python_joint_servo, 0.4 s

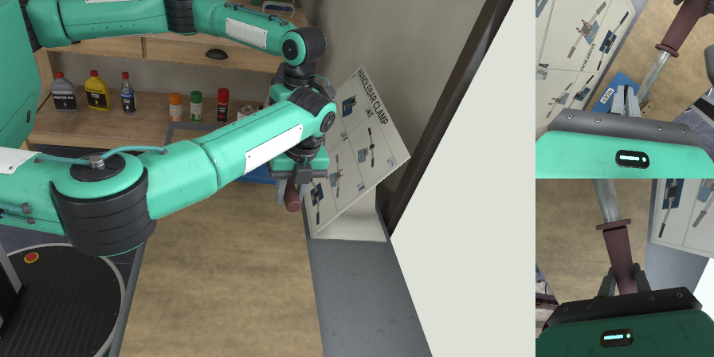R joints 100 19 -98 66 -80 89 127, 728 -113 147, -1 -1 -100, 99 15 -1, 32. L joints 98 14 -88 61 95 -93 -20, 740 60 190, 4 -6 -100, -92 -39 -2, 5. Torso joints 562. Base. Camera 588 -689 699, 11 75 -65, 99 -4 13
right.servo_j([1.737, 0.334, -1.716, 1.146, -1.397, 1.562, 2.215])
right.gripper.move(0.032)
left.servo_j([1.704, 0.248, -1.534, 1.064, 1.655, -1.617, -0.344])
left.gripper.move(0.005)
torso.move(0.562)
base.move(0.000, 0.000, 0.000)

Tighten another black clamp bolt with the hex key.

right.servo_j([1.737, 0.332, -1.716, 1.145, -1.401, 1.556, 2.215])
right.gripper.move(0.000)
left.servo_j([1.691, 0.284, -1.504, 1.167, 1.669, -1.651, -0.568])
left.gripper.move(0.000)
